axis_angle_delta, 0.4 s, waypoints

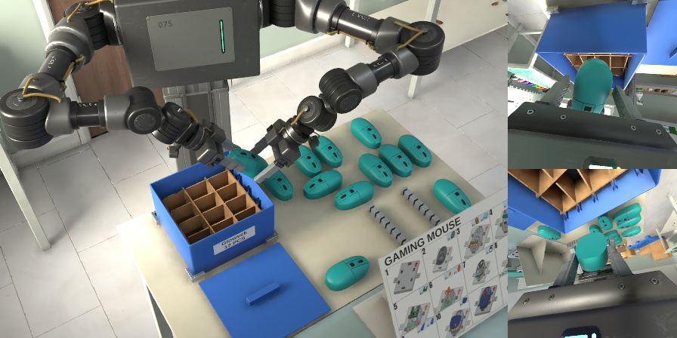R 419 64 1068, -1 71 -70, -100 -1 0, 54. L 419 112 1033, 0 -71 -70, 100 0 0, 79. Base. Camera 1390 -48 2078, -67 11 -73, 18 98 -2

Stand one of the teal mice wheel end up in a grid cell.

right position: 1.1 -3.1 2.4; rotation: -0.38 -0.64 0.67 12.6; gripper: 4.4
left position: -0.1 4.4 1.9; rotation: 0.96 0.27 0.02 1.6
base: 0.0 0.0 0.0
